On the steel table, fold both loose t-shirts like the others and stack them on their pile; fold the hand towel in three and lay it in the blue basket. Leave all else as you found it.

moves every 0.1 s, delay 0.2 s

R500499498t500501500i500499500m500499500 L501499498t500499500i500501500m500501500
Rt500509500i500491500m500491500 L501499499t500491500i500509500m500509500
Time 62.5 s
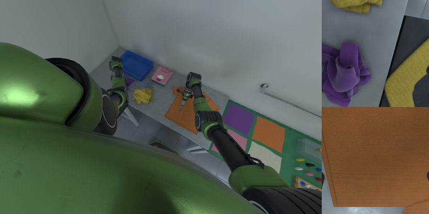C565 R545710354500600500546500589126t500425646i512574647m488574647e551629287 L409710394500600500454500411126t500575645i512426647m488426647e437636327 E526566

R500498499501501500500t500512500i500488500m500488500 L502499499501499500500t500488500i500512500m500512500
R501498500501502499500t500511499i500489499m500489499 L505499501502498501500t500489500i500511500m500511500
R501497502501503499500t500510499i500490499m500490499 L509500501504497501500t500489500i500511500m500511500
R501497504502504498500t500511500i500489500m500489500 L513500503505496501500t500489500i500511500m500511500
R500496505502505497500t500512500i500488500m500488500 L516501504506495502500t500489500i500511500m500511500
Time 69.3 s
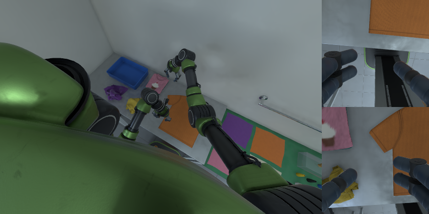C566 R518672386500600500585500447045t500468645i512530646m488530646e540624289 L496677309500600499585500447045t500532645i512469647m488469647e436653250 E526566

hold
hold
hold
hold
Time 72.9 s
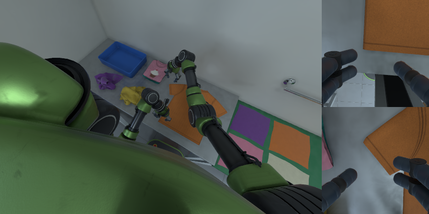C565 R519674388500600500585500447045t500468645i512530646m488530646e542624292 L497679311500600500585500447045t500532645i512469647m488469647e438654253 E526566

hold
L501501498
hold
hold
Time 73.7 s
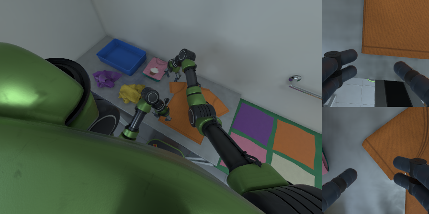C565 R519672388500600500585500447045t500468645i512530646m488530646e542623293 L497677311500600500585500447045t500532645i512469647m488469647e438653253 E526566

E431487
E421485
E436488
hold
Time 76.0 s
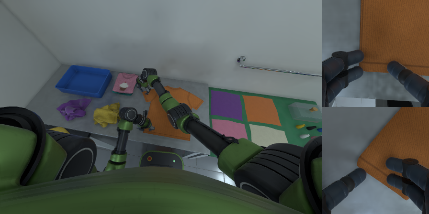C561 R464691388500600500590500457028t500477645i512522646m488522646e519626303 L471691308500600500598500480029t500524645i512477646m488477646e436654229 E505562

R500506499 L500507499
hold
R501501499 L500502499
L501501499
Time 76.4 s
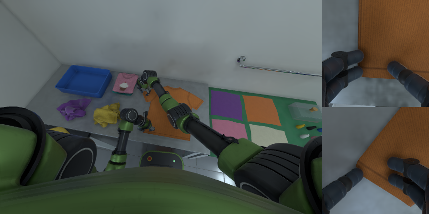C561 R463693388500600500590500456030t500476645i512523647m488523647e518625304 L471693308500600500598500480030t500524645i512477647m488477647e435654229 E505562

hold
hold
R501501499 L500502499
R501502499 L500503499
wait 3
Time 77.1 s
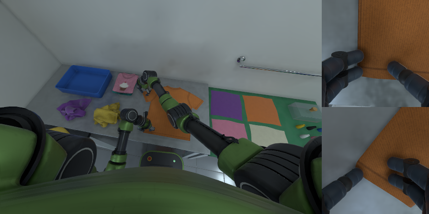C561 R463693388500600500590500456030t500476645i512523646m488523646e518625304 L471694309501600500598500480029t500524645i512477647m488477646e435654229 E505562

R502502499t500505500i500495500m500495500 L501503499t500496500i500505500m500505500
R503502498 L502503499
Rt500505500 L503503499t500496500i500505500
R504502497t500505500i500496500m500496500 L504503498t500496500i500505500m500504500
R504502497t500504500i500496500m500496500 L504503498i500505500m500504500
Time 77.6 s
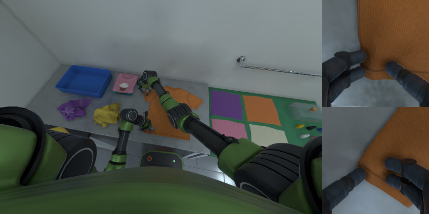C561 R464693388500600500590500456021t500481645i512519646m488519646e518626304 L471694309501600500598499480021t500520645i512482646m488482646e435654229 E505562

R505502497t500504500i500496500m500496500 L504503498t500497500i500504500m500504500
R505502497t500504500i500496500m500496500 L504502498t500497501i500504501m500504501
R505502497t500504500i500496500m500496500 L504502498i500504501m500504501
R504502497t500504501i500496501m500496501 L504502498t500497501i500504500m500504500
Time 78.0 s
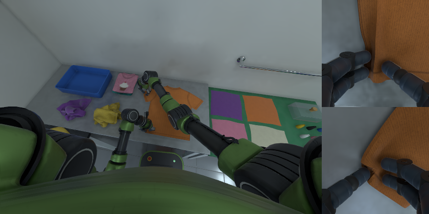C561 R465693387500600500590500456012t500485645i512515646m488515646e519627303 L472694308501600501598500480012t500516644i512487646m488486646e435654229 E505562

R504502497t500504501i500497501m500497501 L504503498t500497501i500505500m500505500
Rt500504500i500496500m500496500 Lt500496501i500505500m500505500
Rt500505500i500495500m500495500 Lt500496500i500505500
Rt500505500i500495500m500495500 Lt500496500i500505500m500505500
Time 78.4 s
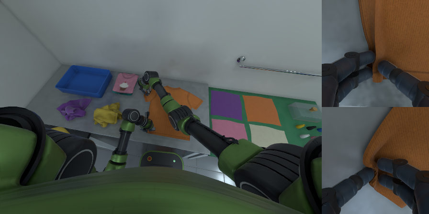C561 R466693387500600500590500456001t500491646i512510646m488509646e520628302 L474693308501600501598500480001t500511645i512492647m488492647e434654229 E505562

R501502499t500505500i500496500m500496500 Lt500501500i500506500m500505500
Rt500501500i500495500m500495500 Li500506500m500505500
Ri500494499m500494499 Lt500499500i500503499
Ri500493499m500493499 Lt500489496i500508496m500508496
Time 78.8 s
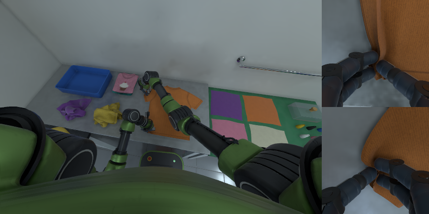C561 R466693387500600500590500456000t500494646i512507647m488507647e520628302 L474693308501600501598500480000t500510645i512495647m488495647e434654230 E505562

Rt500508496i500494497m500494497 Lt500479489i500515491m500515491
Rt500519490i500487493m500487493 Lt500472484i500521488m500520488
Rt500528484i500480489m500480489
Rt500529482i500478488m500479488 Lt500474485
Rm500479488
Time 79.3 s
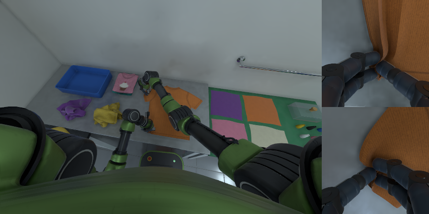C561 R466693387500600500590500456000t500493646i512505647m488505647e520628302 L474694308501600501598500480000t500509645i512497646m488497646e434654230 E505562

Rt500527483
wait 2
R501501498 L500502499
R502500498
R503497498 L500501499
R504493499500499500500 L501500499
R505488499500498500500 L502499499
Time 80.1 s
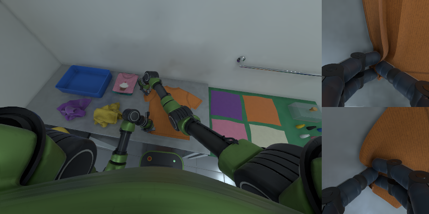C561 R466693387500600500590500456000t500495645i512505647m488505647e520628302 L474694308501600500598499480000t500509645i512497646m488497646e434654229 E505562

R507484498 L502497498
R509481497500497500500 L503495498
R512478496500497500500 L504494498
R515475496500496500500 L505493498
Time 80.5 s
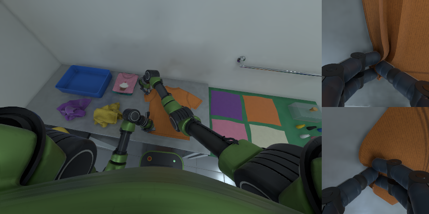C561 R468690386500600500590500457000t500495645i512505647m488505647e522630300 L474693308500600500598500480000t500509645i512497646m488497646e434654229 E505562

R517473496500496500500 L505492498
R520473496500495500500 L506492498
R523472496500495500500 L507492498
R525473495500495500500 L508492498
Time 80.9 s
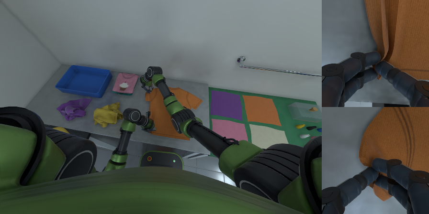C561 R473681385500600500592500462000t500495645i512504647m488505647e525632299 L475691307500600500598500480000t500509644i512497646m488497646e434654230 E505562

R527475494499495500500 L509492498
R528478494499495500500 L509493498
R529480494500495500500 L509494498
R530483494500495499500 L509495497
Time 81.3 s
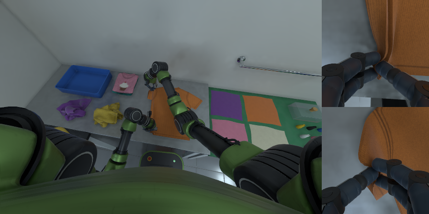C561 R480673383499600500594501467000t500495645i512504647m488505647e528634298 L478688307500600500598500480000t500508644i512497646m488497646e433654231 E505562

R529486494500496499500 L509495497
R521491495
R511495497
R503498498499499500500
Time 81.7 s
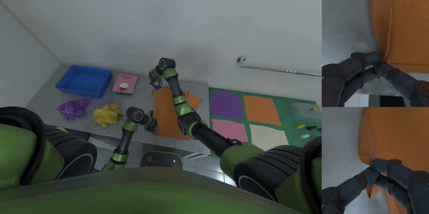C561 R490667381500600501596500472000t500495645i512504647m488505647e532636297 L480687306500600500598500480000t500508644i512497646m488497646e432654232 E505562

hold
hold
hold
hold
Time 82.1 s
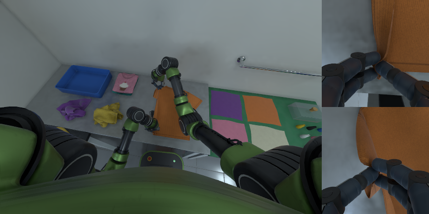C561 R493666381500600500596500473000t500495645i512504647m488505647e533636297 L481686306500600500598500480000t500508644i512497646m488497646e432654233 E505562

hold
R500499500
hold
hold
hold
L501499499
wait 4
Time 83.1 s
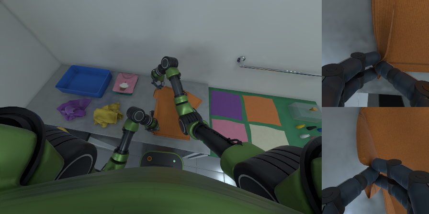C561 R492666381500600500596500473000t500495645i512504647m488505647e533636298 L481686306500600500598500480000t500508644i512497646m488497646e432654233 E505562

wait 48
R502499499 L501500499
R511498497500498500500 L504499499
R521497495500497500500 L507498498
R529497494500496500500 L509498498
R532499493500495500500 L510498497
R532502493500495500500 L510499497
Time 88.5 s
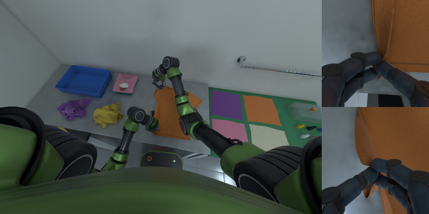C561 R495666380500600500597500475000t500495645i512504647m488505647e535637297 L482686306500600500598500480000t500508644i512497646m488497646e432655233 E505562

R532506494500495500500 L509500497
R530509494500495500500 L509501498
R530513494500495500500 L508502498
R529515494500495500500 L508503498
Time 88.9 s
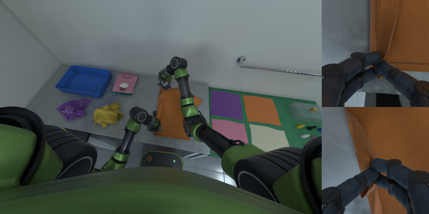C561 R507667378500600500598500481000t500495645i512504647m488505647e540640294 L486686305500600500598500480000t500508644i512497646m488497646e431655235 E505562

R528518494500495500500 L508504497
R526521494500495500500 L508505498
R524523494500495500500 L508505498
R522525495500496499500 L507505498
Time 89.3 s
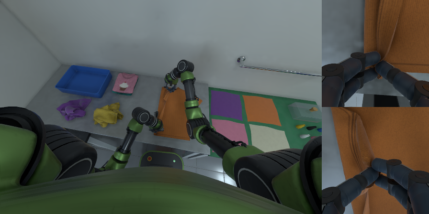C561 R516672376500600500599500486000t500495645i512504647m488505647e544642292 L488687305500600500598500480000t500508644i512497646m488497646e431655235 E505562

R520525496500496499500 L506505498
R517523496500496500500 L505505498
R514522496500496500500 L504505498
R512519497500497500500 L503505498
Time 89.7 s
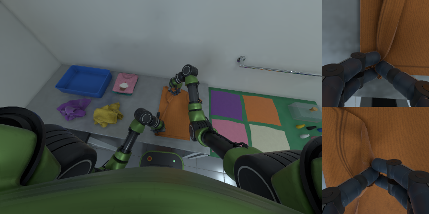C561 R524681375500600500600500492000t500495645i512504647m488505647e547644289 L491689304500600500598500480000t500508644i512497646m488497646e430655236 E505562

R509517498500497500500 L502504499
R507513498 L502503499
R505510498 L501502499
R504507498500499500500 L501502499
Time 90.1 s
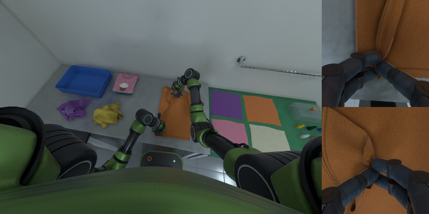C561 R528688374500600500600500496000t500495645i512504647m488505647e549645288 L492691304500600500598500480000t500508644i512497646m488497646e430655236 E505562

R502505499
R501502499
hold
hold
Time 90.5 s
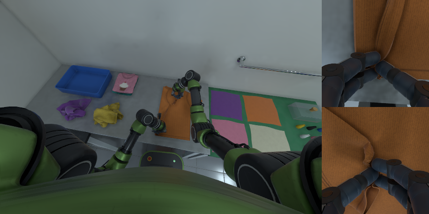C561 R529690374500600500600500497000t500495645i512504647m488505647e549645288 L492691304500600500598500480000t500508644i512497646m488497646e430655236 E505562

hold
hold
hold
L499500499
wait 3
Rt500526484i500480489 Lt500475486m500519490
Rt500516490i500489493m500488493 Lt500484491i500510493m500510494
Rt500496498i500506498m500506498 Lt500502498i500493499m500493499
Rt500482501i500514500m500514500 Lt500515501i500480501m500481501
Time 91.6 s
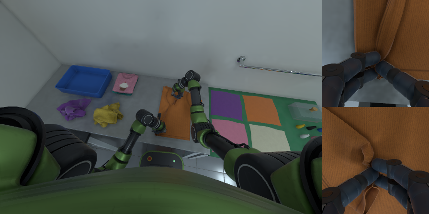C561 R529691374500600500600500497000t500495645i512505647m488505646e549645288 L492691304500600500598500480000t500509644i512497646m488497646e430655236 E505562

Rt500479502i500518501m500518501 Lt500518502i500479501m500480501
Rt500483501i500516501m500516501 Lm500484501
Rt500493500i500508500m500508500 Lt500506500i500493500m500493500
Ri500503500m500503500 Lt500501500i500498500m500498500
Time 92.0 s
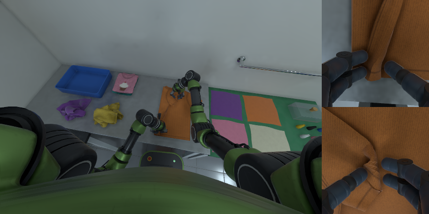C561 R529691374500600500600500497027t500476646i512521647m488521646e549645288 L492691304500600500598500480029t500524645i512478647m488478646e430655236 E505562

hold
R501500499 L501499499
R502500499 L502499499
R503500499 L503500499
R503499498 L503500499
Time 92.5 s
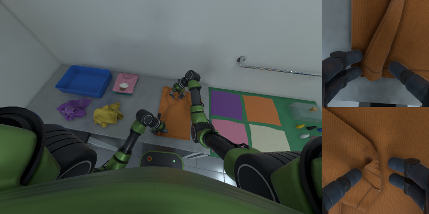C561 R529691374500600500600500497032t500475645i512524646m488524646e549645288 L492691304500600500598500480032t500525645i512476647m488476646e430655236 E505562

R504499498 L504500498
R505499498 L505499498
R505499498 L506499498
R506499498 L506500498
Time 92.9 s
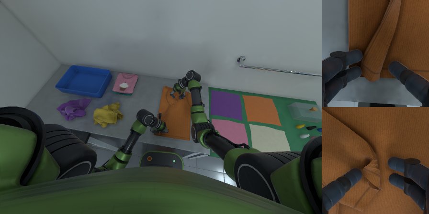C561 R531691373500600500600500497032t500475645i512524646m488524646e550645287 L493691304500600500598500480032t500525645i512476647m488476646e430655237 E505562

R507499498 L507500498
R508499498 L509500497
R510500498 L512499497
R511500497 L513499496
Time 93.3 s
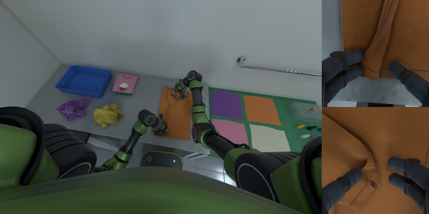C561 R532691373500600500600500497032t500475645i512524646m488524646e550645287 L495691303500600500598500480032t500525645i512476647m488476646e430655238 E505562

R513500497 L514499497
R513499496 L513499497
R513497496 L512498498
R512495495 L512496500
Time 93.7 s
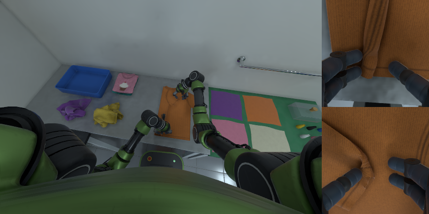C561 R537691372500600500600500497032t500475645i512524646m488524646e552645286 L500691302500600500598500480032t500525645i512476647m488476646e430656240 E505562

R512488493 L512491504
R512480490 L512484508
R513472487 L511478512
R513469486 L510474514
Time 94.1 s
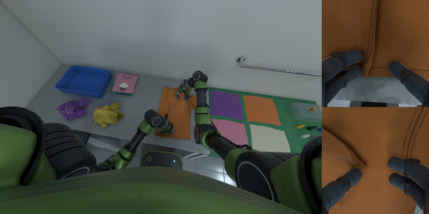C561 R541688370500600500600500497032t500475645i512524646m488524646e553646285 L504690303500600500598500480032t500525645i512476647m488476646e432656244 E505562

R510473487 L508477512
R507480490 L506483509
R504488494 L503490505
hold
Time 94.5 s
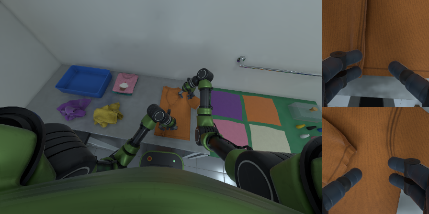C561 R545679366500600500600500497032t500475645i512524646m488524646e554647283 L507682307500600500598500480032t500525645i512476647m488476646e438657250 E505562

L500498500
hold
hold
R500499496t500502500i500499500m500499500 L500499501t500498500i500502500m500502500
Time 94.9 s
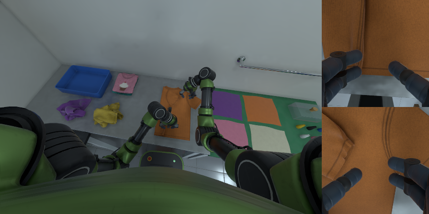C561 R546677365500600500600500497032t500475645i512524646m488524646e555647283 L508680308500600500598500480032t500525645i512476647m488476646e439657251 E505562

R502500492501501500500t500506498i500495499m500496499 L500499504t500494498i500505499m500504499
R504501485501502500500t500502500i500498500m500498500 L501498510500499500500t500498500i500502500m500502500
R507501478500503500500t500499500i500501500m500500501 L502497516t500501500i500499500m500500501
R509502469500505500500t500498501m500501501 L503496523i500498500
R511503462500506500500 L503495529500499500500i500499500m500499500
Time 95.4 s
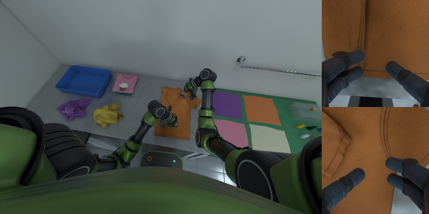C561 R547677361500600500600500496027t500477645i512522646m488522646e555649279 L508680311500600500598500481027t500522645i512478646m488478646e440657253 E505562

R512504454500508500500 L503495535
R512505448500509500500 L504494540500498500500
R511505445499510500500 L505494544
R509505444499510500500 L506494546500498500500
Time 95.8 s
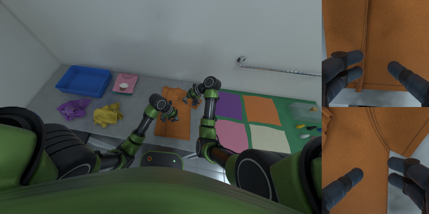C561 R550679347499600501599501487030t500476645i512523646m488523647e554654265 L510678323500600500598500482030t500524645i512477646m488477647e446656261 E505562

R506505446499510499500 L507495546501498500500
R503505448500510499500 L508496546501498500500
R499504450 L511497546501497500500
R496504451500504500500 L515498546501496500500
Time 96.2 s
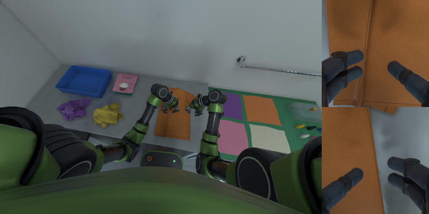C561 R553681328500600501597500475030t500476645i512523646m488523647e551657246 L513677339500600500599500484030t500524645i512477646m488477647e453654274 E505562

R491504452499501500500 L524499548501496500500
R488504452499499500500 L534499548501496500500
R486504455499497500500 L544499547501496500500
R485504459500497500500 L549499542501495500500
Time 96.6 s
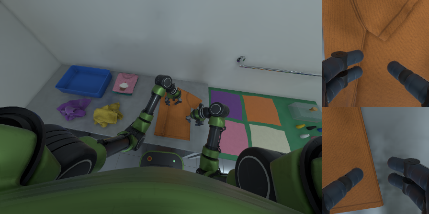C561 R551682314500600501596500472030t500476645i512523646m488523647e548657233 L519677353500600500599500488030t500524645i512477646m488477647e458650284 E505562

R486503466500497500500 L550498532501495500500
R487503473500497500500 L549498521501495499500
R489503481 L546499510501496499500
R491503487500498500500 L543501502501496499500
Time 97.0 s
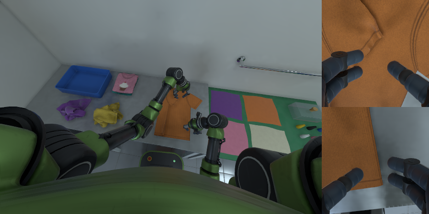C561 R545683301500600500597500475030t500476645i512523646m488523647e544654217 L535676367499600499600501494030t500524645i512477646m488477647e470641297 E505562

R492502491 L540503497501496499500
R493501492500498500500 L539505495501496499500
R494501493 L539506495501497499500
R494502494 L539507496500497499500
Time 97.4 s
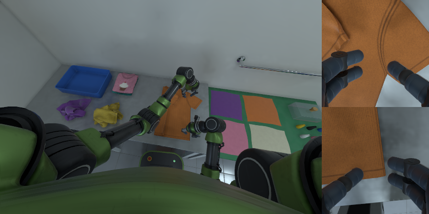C561 R542684296500600500597500478030t500476645i512523646m488523647e544652210 L552677368499600500600501499030t500524645i512477646m488477647e480633302 E505562

R495502495500499501500 L538508496500497500500
R495501496 L536510496500497500500
R496500497500499500500 L532509495501497500500
R497500498500499500500 L528508496501497499500
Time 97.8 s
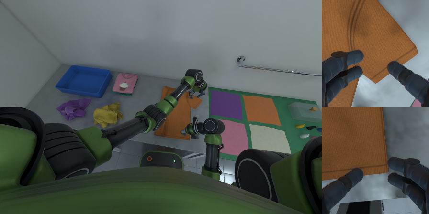C561 R541685295500600500598500479030t500476645i512523646m488523647e545651209 L564680367499600499600501502030t500524645i512477646m488477647e486628303 E505562

L523507497
R498500499 L518505498
R498500499 L512504498500499499500
L507502498
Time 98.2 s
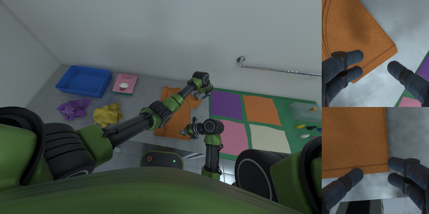C561 R540685294500600500598500480030t500476645i512523646m488523647e545651208 L574684365500600500600500505030t500524645i512477646m488477647e494620305 E505562

hold
L501499499
hold
hold
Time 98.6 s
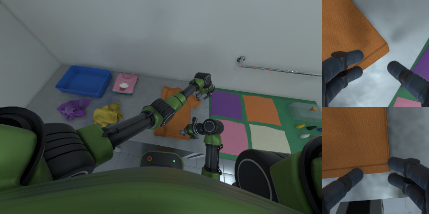C561 R540685294500600500598500480030t500476645i512523646m488523647e545651208 L576684365500600500600500506030t500524645i512477646m488477647e496618305 E505562

hold
hold
hold
R498500499 L498498499
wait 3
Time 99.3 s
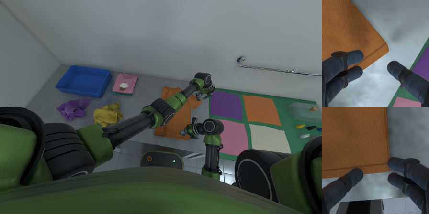C561 R540685294500600500598500480030t500476645i512523646m488523647e545651208 L576684365500600500600500506030t500524645i512477646m488477647e496618305 E505562

R499501500 L498501499
R499503500 L498503500
R499506499 L497508501
R499509499 L497511502
R499512499 L497513502
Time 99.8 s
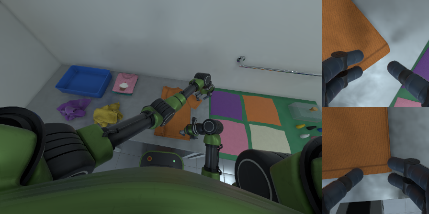C561 R539686294500600500598500480030t500476645i512523646m488523647e545651208 L576685365500600500600500506030t500524645i512477646m488477647e496618305 E505562

R499514499 L497514502
R499514499 L497515503
R499513499 L497514502
R499510499 L497511501
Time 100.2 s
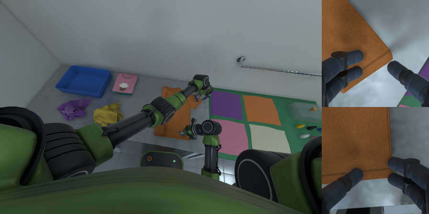C561 R539691294500600500598500480030t500476645i512523646m488523647e545650207 L575691367500600500600500506030t500524645i512477646m488477647e497615307 E505562

R499507499 L497507501
L498503500501500500500
hold
Rm500501500
